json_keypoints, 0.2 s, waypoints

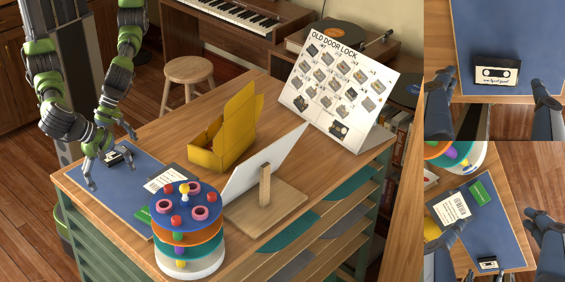R 602 -402 168, 21 8 -97, -40 -90 -16, 101, tips 0 -60 146, 12 59 147, -12 58 147. L 380 -211 60, 14 -2 -99, -18 -98 0, 126, tips 0 75 146, 12 -74 147, -12 -74 146. Base. Camera 1597 -1097 1160, -53 60 -60, 77 64 -4
{"right": {"points": [576.8, -412.1, 285.2, 625.9, -347.6, 177.9, 577.5, -457.2, 158.5], "thumb": [0.0, -60.0, 145.7], "index": [11.5, 58.7, 146.8], "middle": [-11.5, 58.2, 146.9]}, "left": {"points": [363.4, -208.4, 178.5, 366.8, -283.2, 59.6, 393.2, -139.5, 59.7], "thumb": [0.0, 75.0, 145.7], "index": [11.5, -73.7, 146.5], "middle": [-11.5, -74.0, 146.5]}, "base": [0.0, 0.0, 0.000]}

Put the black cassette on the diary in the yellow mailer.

{"right": {"points": [576.9, -412.1, 285.1, 626.0, -347.4, 177.9, 577.5, -457.2, 158.4], "thumb": [0.0, -59.7, 145.7], "index": [11.5, 58.5, 146.7], "middle": [-11.5, 58.6, 146.8]}, "left": {"points": [363.5, -209.3, 173.7, 366.1, -283.9, 54.8, 393.7, -140.5, 55.0], "thumb": [0.0, 71.0, 145.7], "index": [11.5, -69.7, 146.5], "middle": [-11.5, -69.0, 146.5]}, "base": [0.0, -0.1, 0.000]}
